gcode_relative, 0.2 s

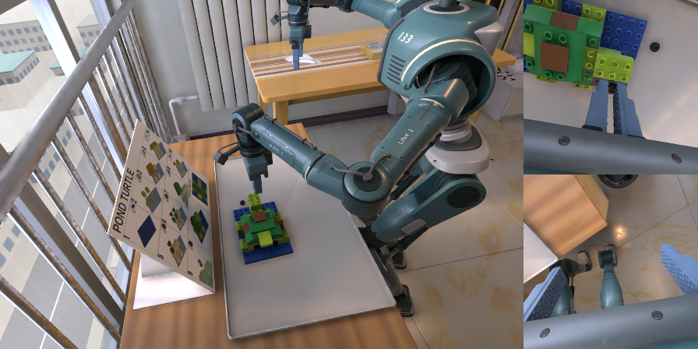R 420 -220 255, 0 0 -100, 0 -100 0, 110. L 471 321 117, 0 0 -100, 41 -91 0, 8. Base. Camera 286 943 700, 20 -74 -64, -98 -19 -8

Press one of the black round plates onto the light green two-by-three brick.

T2 G91 G1 X-0.3 Y-0.5 Z-5.7 A0.0 B0.0 C0.0 S0.0
